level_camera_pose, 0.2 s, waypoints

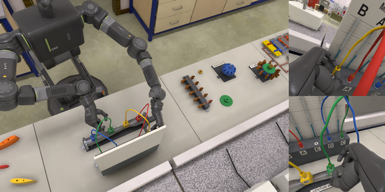R -124 999 421, 61 79 -9, -15 0 -99, 13, tips 17 27 106, 17 67 107, 6 44 74, -10 40 66, -21 39 59. L 82 992 366, -62 44 -65, -70 7 71, 3, tips 18 -34 106, 19 -58 107, 6 -45 62, -10 -43 56, -22 -42 51. Base. Camera 1120, 6 86 51, 100 -7 0
R469750355561579491485500401013t500500500i500500500m500500500r500500500l500500500 L521748341438544435430507571003t500500500i500500500m500500500r500500500l500500500 B500500500

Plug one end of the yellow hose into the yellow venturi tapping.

R469750355561579491485500401014t500499500i500501500 L521749341442554439429503570000t501494497i501507497m500501500
